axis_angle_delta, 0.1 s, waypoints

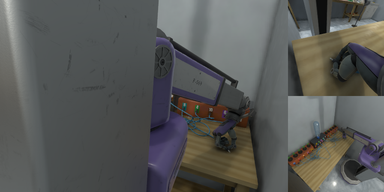R 504 -250 -3, -31 -30 -90, -55 83 -9, 0, tips 18 36 104, 19 56 102, 6 34 80, -8 30 70, -18 31 65. Base. Camera -294 -174 444, 89 35 -30, 38 -92 5

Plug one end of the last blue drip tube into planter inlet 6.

position: -0.1 -0.2 -0.5; rotation: -0.63 0.77 -0.13 0.8; gripper: 0.1; thumb: 0.3 2.5 -1.9; index: 0.5 -2.0 -1.7; middle: 0.0 0.0 -0.3; ring: 0.0 0.0 -0.3; little: 0.2 0.0 -0.3
base: 0.0 -0.1 0.0
